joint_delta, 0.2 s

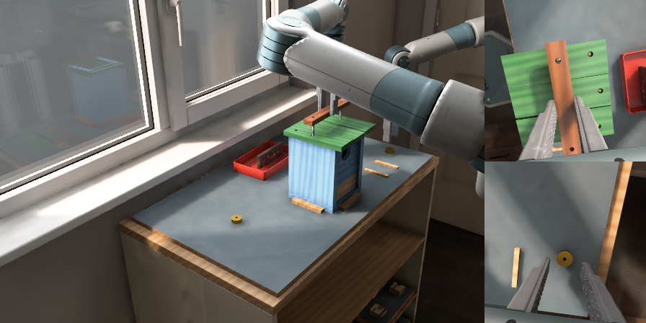R joints 92 73 -108 114 -96 75 -132, 494 -450 80, 0 0 -100, -10 -99 0, 47. L joints 105 4 -93 89 -75 88 -12, 556 -96 285, 0 0 -100, 99 -11 0, 27. Torso joints 698. Base. Camera -33 1121 816, 52 -72 -45, -82 -57 -4

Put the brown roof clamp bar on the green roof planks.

L497499499501498497501490 B500500500
